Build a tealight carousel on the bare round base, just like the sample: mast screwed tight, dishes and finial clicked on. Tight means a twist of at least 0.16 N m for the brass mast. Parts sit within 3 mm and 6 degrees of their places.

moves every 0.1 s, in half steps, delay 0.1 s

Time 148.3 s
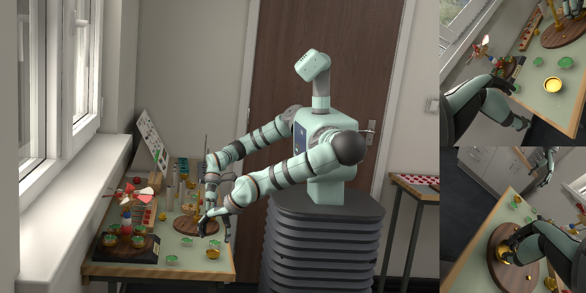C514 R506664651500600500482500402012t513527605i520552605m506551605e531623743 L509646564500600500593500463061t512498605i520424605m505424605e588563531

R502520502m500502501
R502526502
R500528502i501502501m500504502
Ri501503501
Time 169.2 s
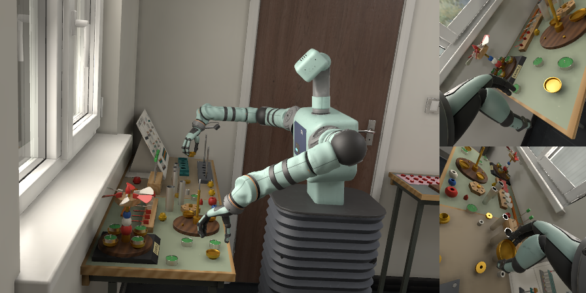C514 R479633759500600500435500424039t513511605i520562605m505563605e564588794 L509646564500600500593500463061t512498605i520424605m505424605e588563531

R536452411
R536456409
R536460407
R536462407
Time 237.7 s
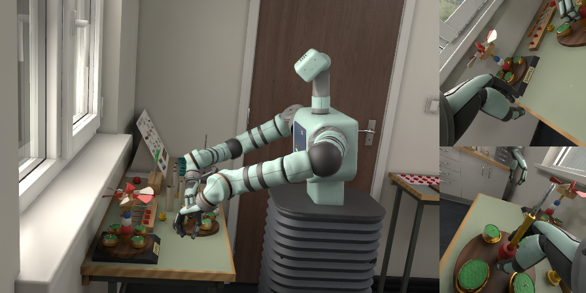C514 R493660642532593483456499410044t513510605i520566605m506567606e525619734 L489646564500600500593500463019t513476605i520445605m505445605e574572533

R497482505
R493470507
R489462510
R486460516
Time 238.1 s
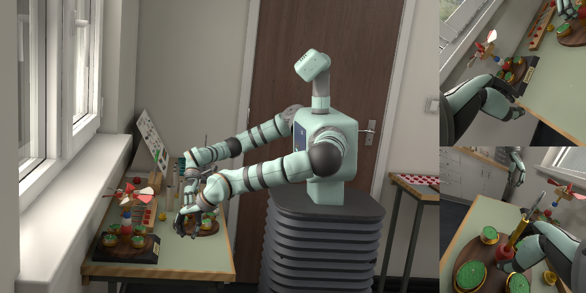C514 R492656643532593483456499410045t513510605i520568605m506568606e524618735 L489646564500600500593500463019t513476605i520445605m505445605e574572533

R482462537500504500500
R477464558500508498500
R484470576499512496500
R502478587499516496500
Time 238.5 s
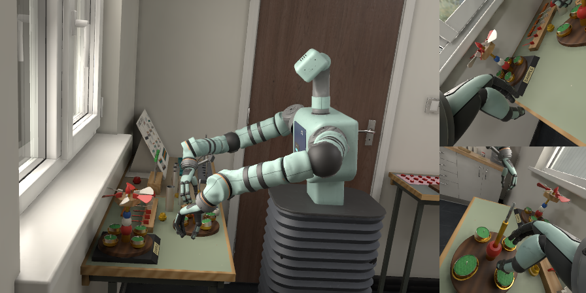C514 R487648650532593482454499411045t513510605i520568605m506568606e523613741 L489646564500600500593500463019t513476605i520445605m505445605e574572533

R531492582497518496500
R560506571497518496500
R578518556499518494500
R586526543499516494500
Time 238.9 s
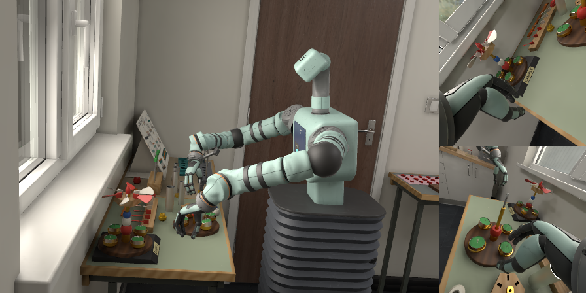C514 R491647666532592477443499418045t513511605i520568605m506568606e531613759 L489646564500600500593500463019t513476605i520445605m505445605e574572533

R578538532499510496500
R560546523500504498500
R534540513500502498500
R515532506e520524499
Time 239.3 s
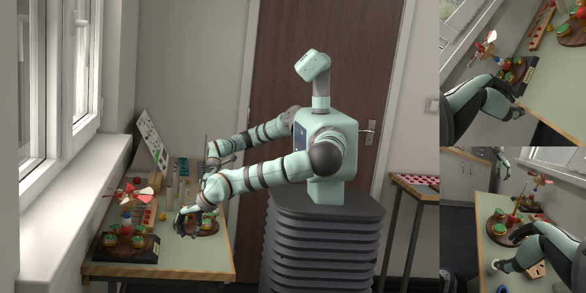C514 R509655675531591473435500424045t513511605i520568605m506568606e543617771 L489646564500600500593500463019t513476605i520445605m505445605e574572533

R506516501
R502502500
hold
hold
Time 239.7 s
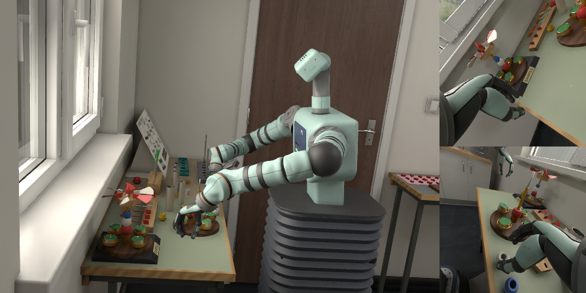C514 R511660676532591473435500424045t513511605i520568605m506568606e546620771 L489646564500600500593500463019t513476605i520445605m505445605e574572533

R502510500
R502524500t500503500i500497500m500496500
R502530500498500502500t500505500i500495500m500494500
R502532500i500495500
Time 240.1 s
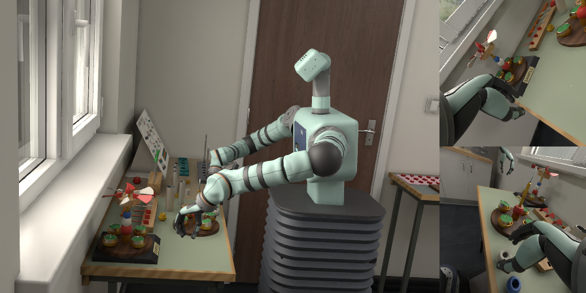C514 R511664675532591473435500424042t513512605i520566605m506566606e547622770 L489646564500600500593500463019t513476605i520445605m505445605e574572533

R502528502t499505500i500495500m500494500
R502522502500500500500t499505500i500495500m500494500
Ri500495500m500494500
R502502502t500505500i500495500m500494500
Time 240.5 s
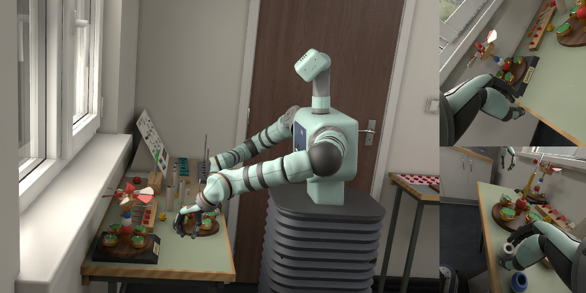C514 R511670675532591472435500424029t512517605i520560605m506559606e549625769 L489646564500600500593500463019t513476605i520445605m505445605e574572533

Rt500505499i500495500m500494499
Rt500500499i500495500m500499499
Rt500505499i500499500m500497499
Rt501511498i499498499m500496498
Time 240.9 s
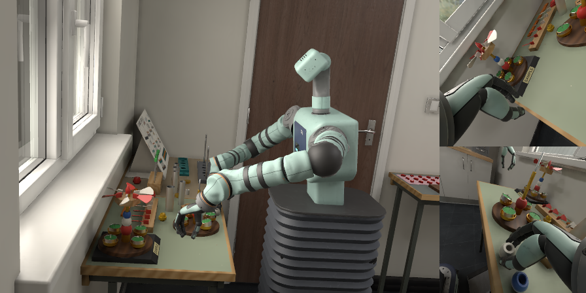C514 R511670675532591472435500424026t512517605i520556606m506556606e549625769 L489646564500600500593500463019t513476605i520445605m505445605e574572533

Rt501514497i499497498m500494498
R502494500
R502482500i499495499
R502466500m499493498
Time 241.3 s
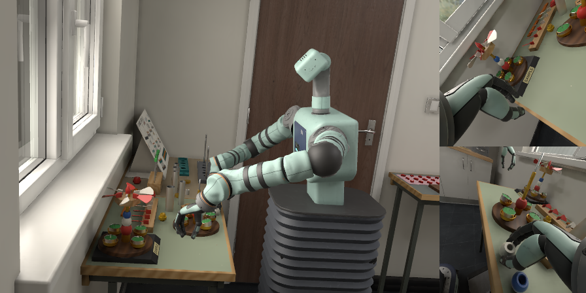C514 R511669675532591472435500424024t513520604i520557605m506556605e549625769 L489646564500600500593500463019t513476605i520445605m505445605e574572533

R501446496
R500428488
R495412483t501512497i500494498
R488402478
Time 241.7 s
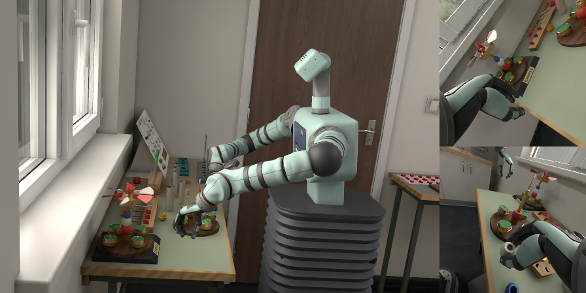C514 R511659674531591472435500424023t513520604i520557605m505556606e545620770 L489646564500600500593500463019t513476605i520445605m505445605e574572533

R481402473
R475404470
R468408463
R460414456e446460452
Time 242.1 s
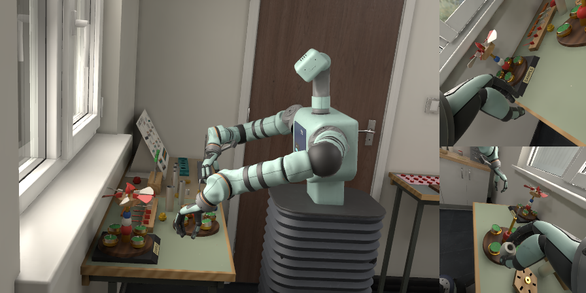C514 R505635667532591472435500424023t513520604i521556605m505556606e534609766 L489646564500600500593500463019t513476605i520445605m505445605e574572533

R459426446
R459442434
R464466429
R475488431
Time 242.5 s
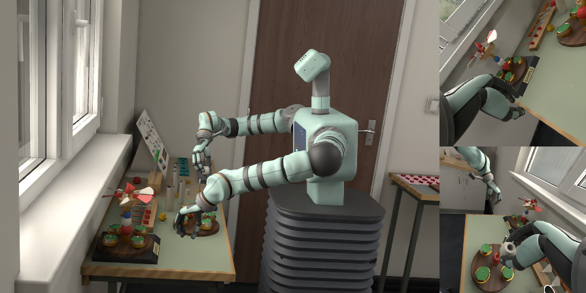C514 R497622655532591473435500424023t513520604i521556605m505556606e522600753 L489646564500600500593500463019t513476605i520445605m505445605e574572532

R488504449
R495512470
R500508488
hold
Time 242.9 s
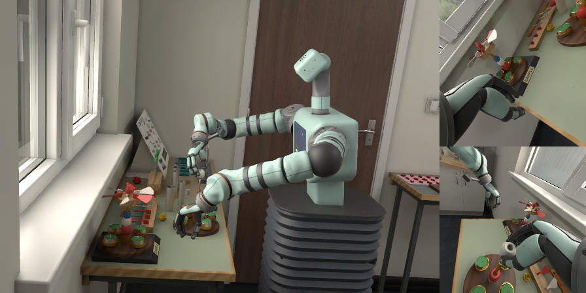C514 R493622643532591473435500424023t513520604i521556605m505556606e518600741 L489646564500600500593500463019t513476605i520445605m505445605e574572533

hold
hold
R502498502500500502500
R502500502504500510500
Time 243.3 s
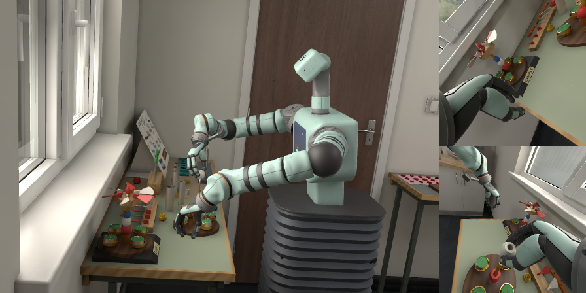C514 R493622643532591472435500424023t513520604i521556605m505556606e518600741 L489646564500600500593500463019t513476605i520445605m505445605e574572533

R502500502507500517500
R503502504t500512497m500493497
R505506503503500504500
R502508502
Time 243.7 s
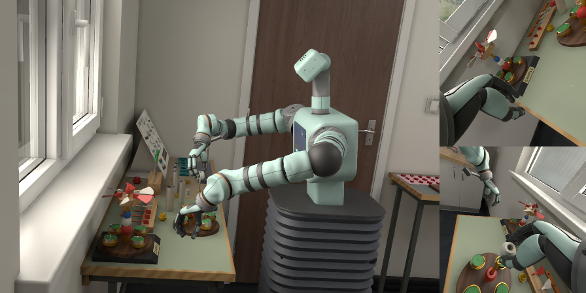C514 R493624643524594476435497424023t513520604i521556605m505555605e518600741 L489646564500600500593500463019t513476605i520445605m505445605e574572533

R500506502
R502506502
R502506502
hold
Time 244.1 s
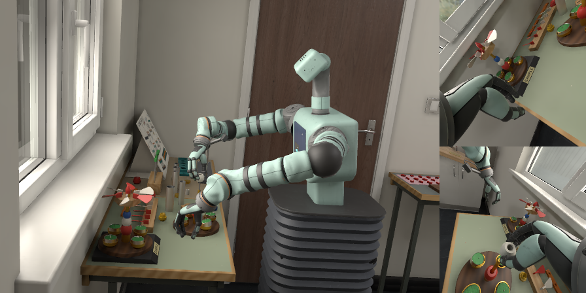C514 R493626643524594476435497424023t513520604i521556605m505555605e518601741 L489646564500600500593500463019t513476605i520445605m505445605e574572533

hold
hold
R502508502
R502520502
R503526504
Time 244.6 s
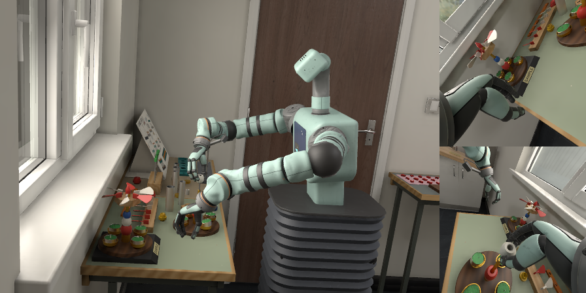C514 R493627643524594476435497424023t513520604i521556605m505555605e518602741 L489646564500600500593500463019t513476605i520445605m505445605e574572533

R503526504
R502526502
R502528502
R502538502
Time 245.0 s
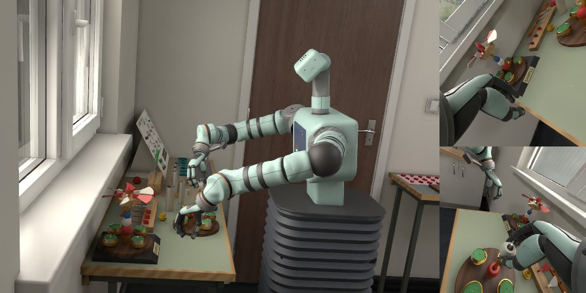C514 R493634643524594476435497424023t513520604i521556605m505555605e520606741 L489646564500600500593500463019t513476605i520445605m505445605e574572533

R502548502
R502556502
R502558502
R503546504
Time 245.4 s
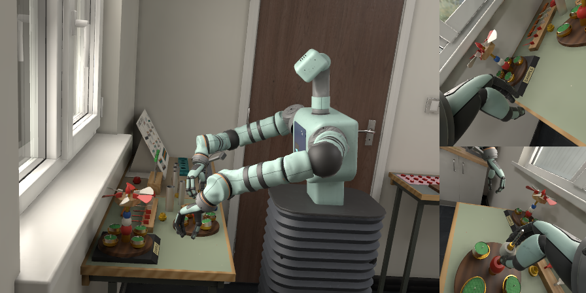C514 R493645642524594476435497424023t513520604i521556605m505555605e522612740 L489646564500600500593500463019t513476605i520445605m505445605e574572533

R503530504t500510498i499496499m500495498
R502514502t500503500i500499500m500498500
R502502502t500499500i500501500m500501500
R502498502t500499500i500501500m500501500
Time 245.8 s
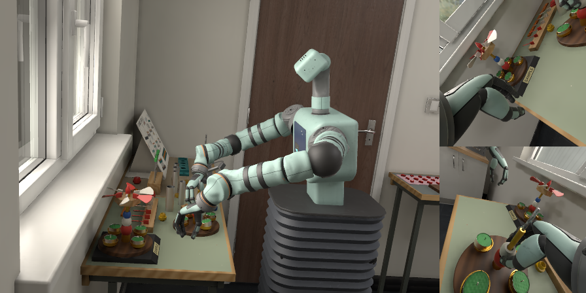C514 R493653643524594476435497424024t512519604i520556605m505556605e525616740 L489646564500600500593500463019t513476605i520445605m505445605e574572533

Rt500499500i500502500m500502500
Rt500498500i500503500m500502500
Rt500494500i500506500m500507500
Rt500495500i500506501m500508500
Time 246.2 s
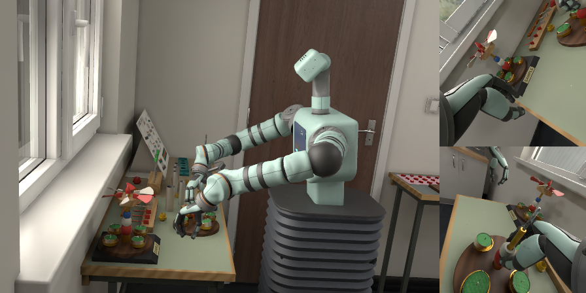C514 R493653643524594476435497424028t512518605i521559605m505558606e525617740 L489646564500600500593500463019t513476605i520445605m505445605e574572533

Rt500497500
Ri499503500
hold
hold
R500494502
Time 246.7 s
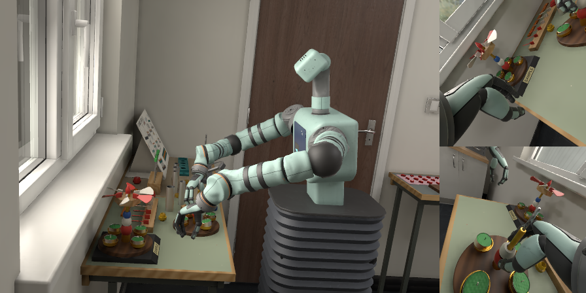C514 R493653643524594476435497424040t512513605i520565605m505566606e525617740 L489646564500600500593500463019t513476605i520445605m505445605e574572532

R497482507
R494468511
R492462515
R490462524m500499499
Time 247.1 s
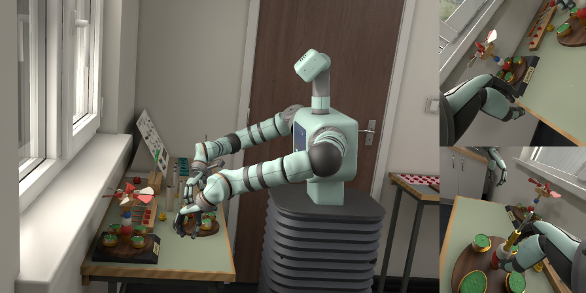C514 R492651643524594476435497424040t512513605i520565605m505566606e524614741 L489646564500600500593500463019t513476605i520445605m505445605e574572532

R486468551498500498500e506488536
R486476577
R499482595497500496500
R513488603497500494500
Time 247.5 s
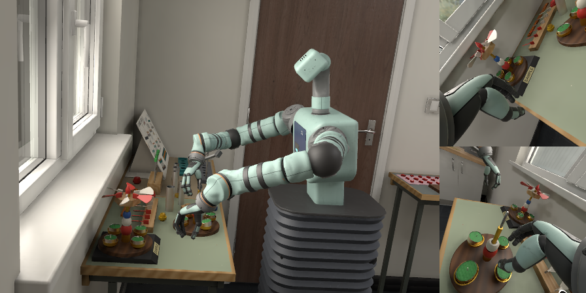C514 R489644652524594475435497424040t512513605i520566605m505565605e525611749 L489646564500600500593500463019t513476605i520445605m505445605e574572532

R531500602499500494500
R548514596499500494500
R560530582497500494500
R565546566497500494500
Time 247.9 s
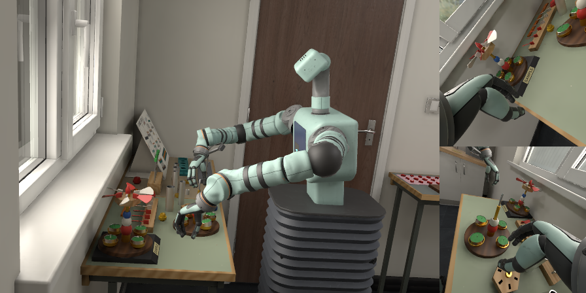C514 R495643676528592474434498424040t512513605i520566605m505565605e536609769 L489646564500600500593500463019t513476605i520445605m505445605e574572533

R562560547499498494500
R551564528499498494500
R532552513
R517536505
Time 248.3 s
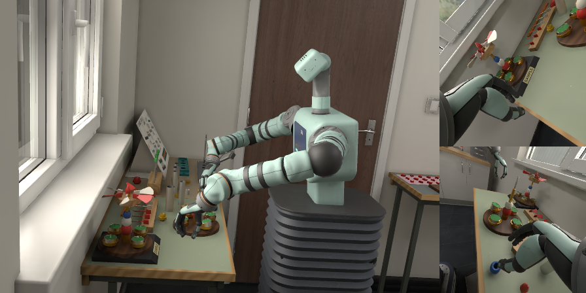C514 R506654687531591472435499424040t512513605i520566605m505565605e549613778 L489646564500600500593500463019t513476605i520445605m505445605e574572532

R509518503
hold
R502498500
hold
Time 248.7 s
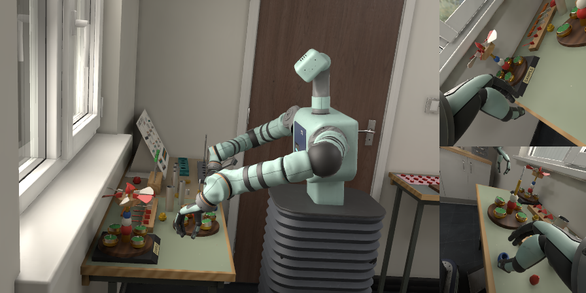C514 R509661688532591472435499424040t512513605i520566605m505565605e551615779 L489646564500600500593500463019t513476605i520445605m505445605e574572533

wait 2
R502508500
R500520500500500498500t500503500i500497500m500498500
R500528500t500505500i500495500m500496500e506522489
R500530500
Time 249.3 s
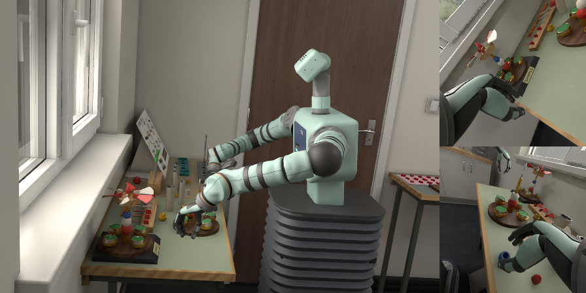C514 R509664688532590472435500424039t512513605i520565605m505565605e551617778 L489646564500600500593500463019t513476605i520445605m505445605e574572533

R502526502t500505500i500495500m500496500
R502518502t500504500i500495500m500496500
R500508502t500504500m500496500
Rt500504500i500495500m500496500
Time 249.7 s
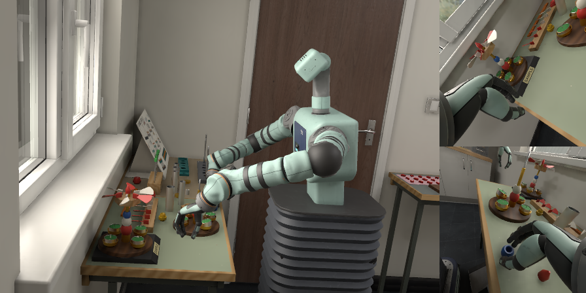C514 R509670687533590472435500424027t512519605i520559605m505560605e553621776 L489646564500600500593500463019t513476605i520445605m505445605e574572533

Rt500505500i500495500m500496500
Rt500505500i500495500m500496500
Rt500499500i500501500m500496501
R502498500t501503499i500498499m501500500
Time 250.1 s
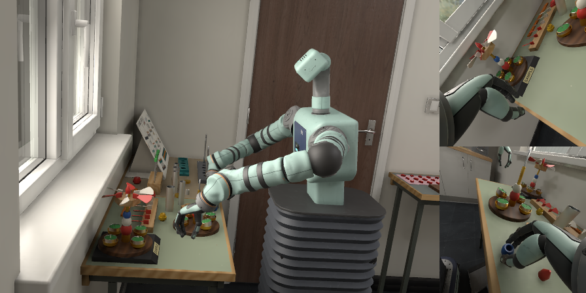C514 R509670688533590472435500424020t512522605i520555606m505555605e553621776 L489646564500600500593500463019t513476605i520445605m505445605e574572533

Rt501508498i500496499m500499499
R502496502t501513496i499494498m500497498
R502484502t501514496i499493498m499495498
R502468500
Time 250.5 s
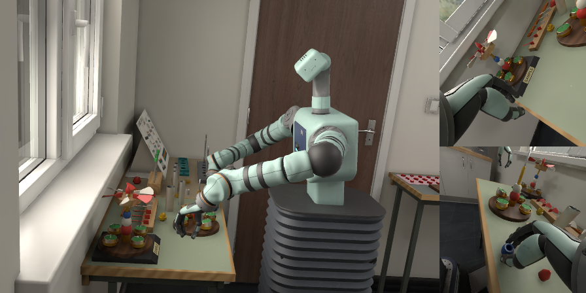C514 R509670687532590472435500424019t513523604i520555605m505555605e553621776 L489646564500600500593500463019t513476605i520445605m505445605e574572533

R497452494t501512497i499492498
R492438487
R486424476
R482414466
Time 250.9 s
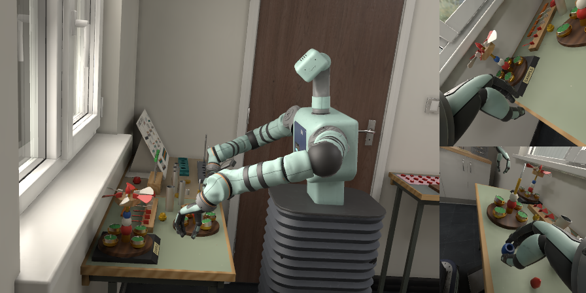C514 R508661686532590472435500424018t512524604i520554605m505554605e550616777 L489646564500600500593500463019t513476605i520445605m505445605e574572533

R479412461
R479412459
R480414455
R483418448
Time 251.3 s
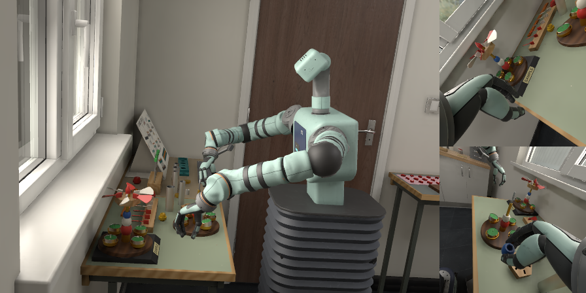C514 R504644679532590472435500424018t512524604i521554605m505554605e539608772 L489646564500600500593500463019t513476605i520445605m505445605e574572533

R482426440
R483434432e447476438
R480448424e450484427
R479464418
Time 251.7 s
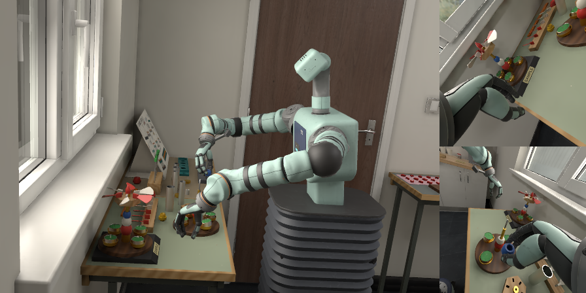C514 R499626664533590473435501424018t512524604i521554605m505554605e527600761 L489646564500600499593500463019t513476605i520445605m505445605e574572533

R479484422
R479498432500502502500
R484506454
R492510475
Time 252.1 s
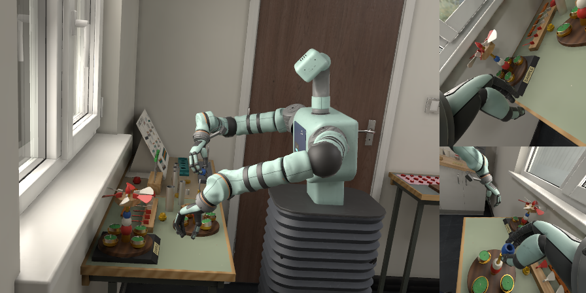C514 R495621648533590473435501424018t512524604i521554605m505554605e518598745 L489646564500600500593500463019t513476605i520445605m505445605e574572533

R498506490
R502500500
hold
hold
